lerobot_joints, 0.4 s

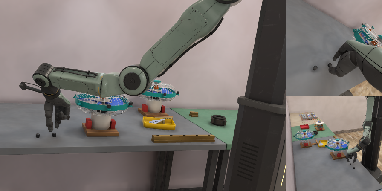R joints -26 32 58 -37 -90 89, 680 161 48, 0 0 -100, 45 -89 0, 16, tips 19 32 148, 21 81 150, 8 52 90, -13 48 80. Torso joints 722. Base. Camera -369 885 466, 62 -76 -20, -75 -65 12
{"j1.pos": -26.4, "j2.pos": 32.1, "j3.pos": 58.4, "j4.pos": -36.9, "j5.pos": -90.4, "j6.pos": 89.4, "grip.pos": 13, "thumb_x.pos": 19.3, "thumb_y.pos": 31.8, "thumb_z.pos": 148.5, "index_x.pos": 20.6, "index_y.pos": 80.6, "index_z.pos": 150.1, "middle_x.pos": 7.8, "middle_y.pos": 52.2, "middle_z.pos": 89.7, "ring_x.pos": -13.2, "ring_y.pos": 48.3, "ring_z.pos": 79.6, "t1.pos": 721.5, "forward.pos": 0.0, "left.pos": 0.0, "turn_left.pos": 0.0}

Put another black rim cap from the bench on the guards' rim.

{"j1.pos": -26.2, "j2.pos": 32.4, "j3.pos": 55.3, "j4.pos": -36.9, "j5.pos": -88.0, "j6.pos": 90.9, "grip.pos": 13, "thumb_x.pos": 19.5, "thumb_y.pos": 32.2, "thumb_z.pos": 148.5, "index_x.pos": 20.6, "index_y.pos": 78.6, "index_z.pos": 150.1, "middle_x.pos": 7.9, "middle_y.pos": 52.3, "middle_z.pos": 89.1, "ring_x.pos": -13.2, "ring_y.pos": 48.6, "ring_z.pos": 79.6, "t1.pos": 721.5, "forward.pos": -0.1, "left.pos": 0.0, "turn_left.pos": 0.0}
